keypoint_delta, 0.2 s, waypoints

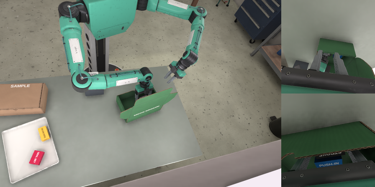R 198 1032 589, 11 97 -23, 90 0 43, 89. L 339 906 671, -42 88 -21, 44 -1 -90, 30. Base. Camera 1058, 15 85 51, 99 -17 0

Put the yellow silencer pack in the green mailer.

R500478499 L500500500500500500500500500 B500500500
